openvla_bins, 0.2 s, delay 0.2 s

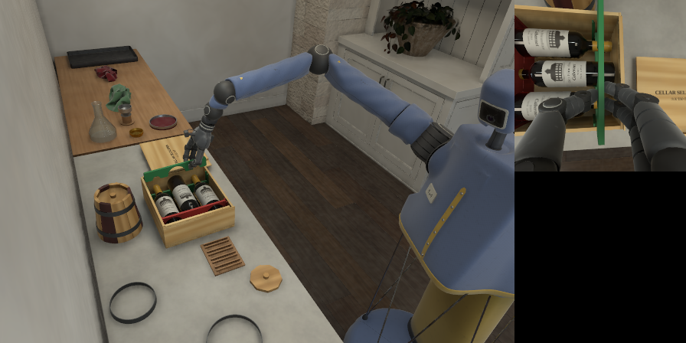R -286 -36 1616, -43 78 45, -39 -61 69, 3, tips 0 -13 176, 15 12 179, -15 12 177. Base. Camera 1101, 5 -81 -59

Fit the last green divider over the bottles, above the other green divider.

129 136 134 127 126 130 0 128 128 128 128 128 128 128 128 128 128 128 128
